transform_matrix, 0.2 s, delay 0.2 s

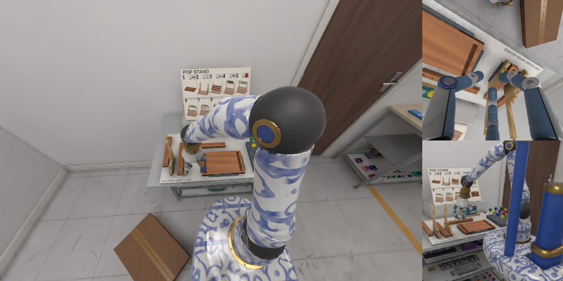R 388 211 136, 17 8 -98, 0 100 8, 29, tips 0 -27 146, 18 10 145, -18 10 145. Base. Camera 17 146 738, 64 -4 -77, -7 -100 0
matrix: -0.985 -0.004 0.174 0.388 0.011 0.997 0.082 0.211 -0.174 0.082 -0.981 0.136; gripper: 0.029; thumb: 0.000 -0.027 0.146; index: 0.018 0.010 0.145; middle: -0.018 0.010 0.145
base: 0.000 0.000 0.000

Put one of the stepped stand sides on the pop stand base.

matrix: -0.980 -0.015 0.200 0.412 0.005 0.995 0.098 0.265 -0.200 0.097 -0.975 0.103; gripper: 0.034; thumb: 0.000 -0.025 0.147; index: 0.022 0.013 0.146; middle: -0.022 0.013 0.146
